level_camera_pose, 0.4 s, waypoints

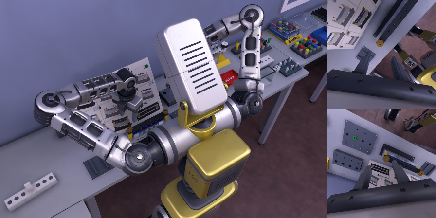R 75 938 897, 0 100 0, -33 0 -95, 52. L -112 962 779, 0 100 0, 86 0 -51, 50. Base. Camera 1216, 2 76 65, 100 -3 0
R519735474500600500467500405052 L472741445500600500586500449050 B500500500

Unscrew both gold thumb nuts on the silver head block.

R517741474500600500441500419052
